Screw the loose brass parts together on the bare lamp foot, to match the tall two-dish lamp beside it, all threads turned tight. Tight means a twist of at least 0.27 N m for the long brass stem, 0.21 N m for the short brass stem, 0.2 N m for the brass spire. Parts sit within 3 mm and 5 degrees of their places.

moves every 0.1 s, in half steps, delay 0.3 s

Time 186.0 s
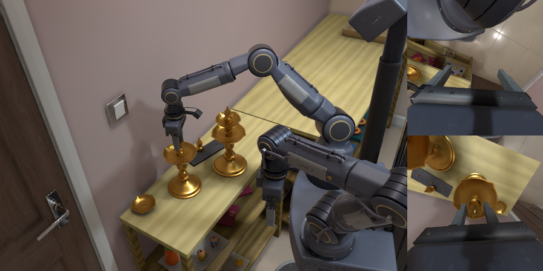C538 R460743541500600500499500400040e536663548 L532719440500600500475500403110e584650383

R503498501500388500500
R503500501500386500500
R502500499500386500500
R503500501500386500500
R503498501498388501500
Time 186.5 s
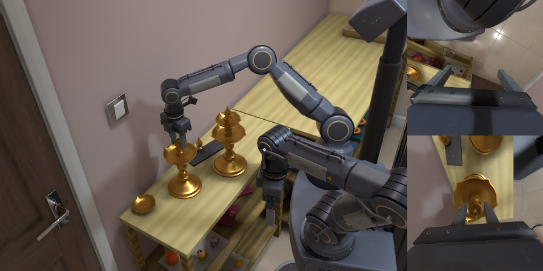C538 R460743541500600500585500448040e536666554 L532719440500600500475500403110e584650383

R503498501500386500500
R502498499500388500500
R502498499500388500500
R501498502498396501500
R503500501500432500500
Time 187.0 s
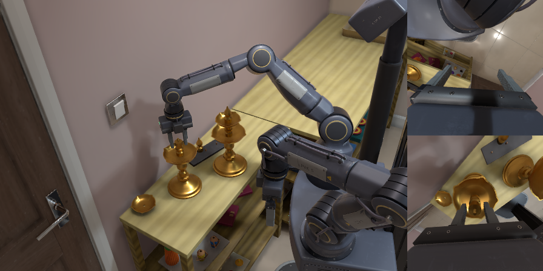C538 R460743541500600500592500539040e535669558 L532719440500600500475500403110e584650383

R503500501500474500500
hold
hold
R502498499500500500460
hold
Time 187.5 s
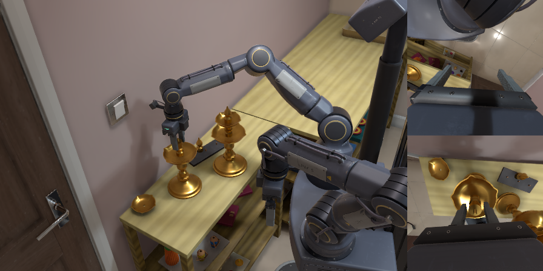C538 R460743541501600500544500590040e535671561 L532719440500600500475500403110e584650383

hold
hold
hold
hold
R502498499501508502500
R502498499501546502500
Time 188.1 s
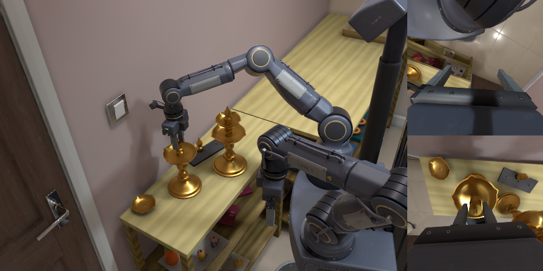C538 R460743541501600500544500590028e535671561 L532719440500600500475500403110e584650383

R502498499500588500500
R502500499500608500500
R502500499501614502500
R502500499501614502500
R502500499500614500500e501492487
